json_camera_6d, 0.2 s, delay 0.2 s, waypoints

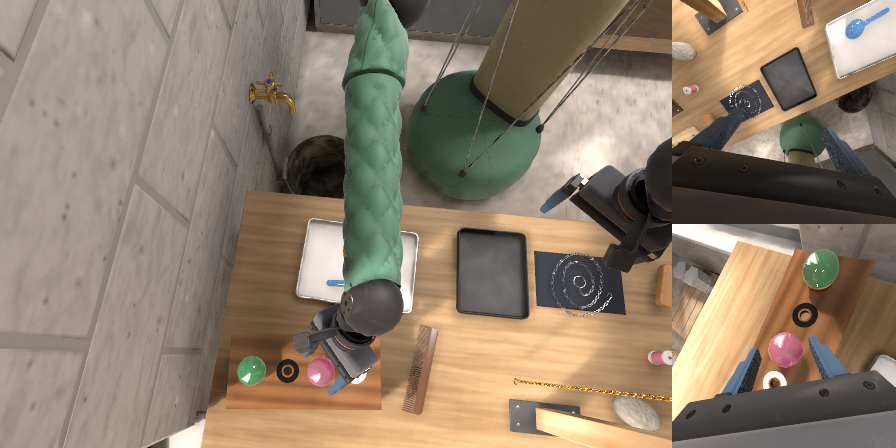R -24 252 726, -36 67 65, -57 -71 41, 67. L 366 13 620, 0 31 95, -70 -68 22, 110. Camera 912, 0 -31 -95
{"right": {"position": [-0.024, 0.252, 0.726], "rotation": [-0.734, 0.226, -0.640, -0.574, -0.710, 0.408], "gripper": 0.067}, "left": {"position": [0.366, 0.013, 0.620], "rotation": [-0.716, 0.664, -0.215, -0.698, -0.682, 0.219], "gripper": 0.110}}

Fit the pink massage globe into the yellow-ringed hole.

{"right": {"position": [-0.023, 0.219, 0.653], "rotation": [-0.737, 0.227, -0.637, -0.574, -0.708, 0.411], "gripper": 0.110}, "left": {"position": [0.366, 0.013, 0.620], "rotation": [-0.716, 0.664, -0.216, -0.698, -0.681, 0.220], "gripper": 0.110}}
